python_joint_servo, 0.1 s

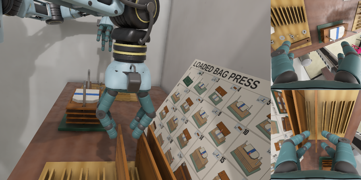R joints 92 50 -99 84 92 -82 -150, 539 -279 152, 1 0 -100, -100 -7 -1, 28, tips 19 -22 131, 19 22 131, -19 22 131, -19 -22 131. L joints 67 74 -51 93 -73 102 -74, 448 357 265, -4 -37 -93, -9 -92 38, 112, tips 19 71 128, 19 -72 128, -19 -71 128, -19 71 128. Torso joints 740. Base. Camera 517 -639 333, 10 96 -27, 99 -7 10
right.servo_j([1.612, 0.868, -1.735, 1.473, 1.605, -1.429, -2.616])
right.gripper.move(0.028)
right.move_thumb(0.019, -0.022, 0.131)
right.move_index(0.019, 0.022, 0.131)
right.move_middle(-0.019, 0.022, 0.131)
right.move_ring(-0.019, -0.022, 0.131)
left.servo_j([1.163, 1.294, -0.892, 1.627, -1.280, 1.772, -1.296])
left.gripper.move(0.112)
left.move_thumb(0.019, 0.071, 0.128)
left.move_index(0.019, -0.072, 0.128)
left.move_middle(-0.019, -0.071, 0.128)
left.move_ring(-0.019, 0.071, 0.128)
torso.move(0.740)
base.move(0.000, 0.000, 0.000)

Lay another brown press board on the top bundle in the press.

right.servo_j([1.611, 0.866, -1.735, 1.474, 1.605, -1.428, -2.613])
right.gripper.move(0.027)
right.move_thumb(0.019, -0.020, 0.131)
right.move_index(0.019, 0.020, 0.131)
right.move_middle(-0.019, 0.020, 0.131)
right.move_ring(-0.019, -0.019, 0.131)
left.move_thumb(0.019, 0.072, 0.127)
left.move_middle(-0.019, -0.072, 0.128)
left.move_ring(-0.019, 0.072, 0.128)
